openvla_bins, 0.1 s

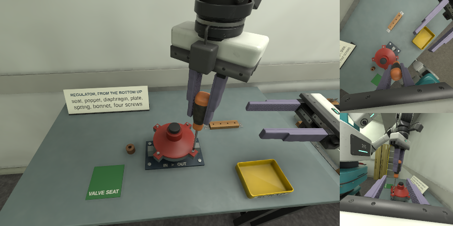R 201 13 336, -100 0 0, 0 -72 70, 71. L 66 1 326, 0 70 72, 80 43 -42, 29. Base. Head 0 46. Camera 490, 0 -70 -72

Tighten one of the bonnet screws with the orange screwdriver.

128 128 128 128 128 128 141 128 128 128 128 96 95 0 128 128 128 128 128
